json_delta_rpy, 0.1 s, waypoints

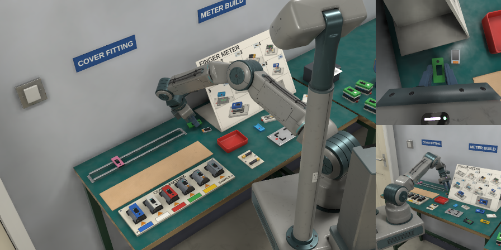R 620 313 31, 11 -44 -89, -97 -23 -1, 27. Base. Camera -796 545 1174, 77 -11 -63, -21 -98 -8

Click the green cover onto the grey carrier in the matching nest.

{"arm": {"position": {"x": -78.3, "y": 23.2, "z": 46.0}, "rotation": {"roll": 0.2, "pitch": 0.1, "yaw": -18.6}, "grip": 0.00}, "base": {"forward": -0.2, "left": 0.0, "turn_left": 0.0}}
